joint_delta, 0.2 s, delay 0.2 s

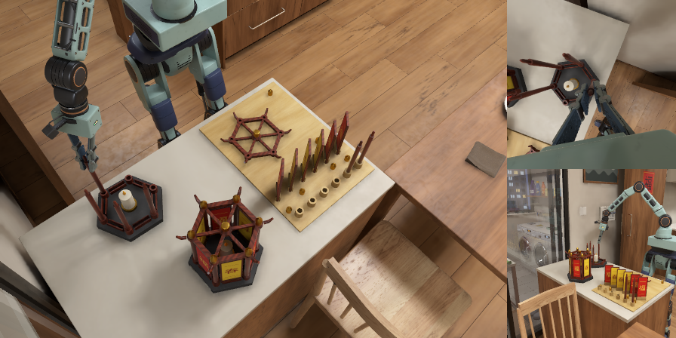R joints 63 36 3 99 -1 31 -5, 319 -499 207, 13 -20 -97, -82 -58 0, 13. Torso joints 437. Base. Camera 1043 -599 1190, -37 37 -85, 66 75 4

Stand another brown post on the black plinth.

R500503500500500497500495 B500500500
